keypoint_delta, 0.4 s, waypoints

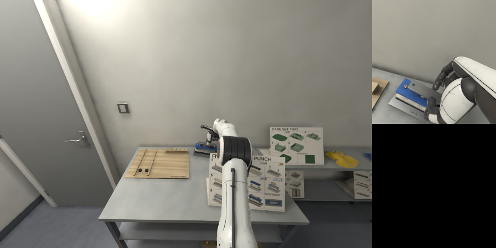R 181 640 862, -22 97 2, 23 3 97, 10, tips 26 44 155, 26 86 157, 9 64 89, -15 61 80, -31 59 73. Base. Camera 756, 0 46 89, 100 0 0

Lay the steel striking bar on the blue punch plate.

R499502498503501512498500492t502521489i503481489m500500501r500500500l501500500 B500499500
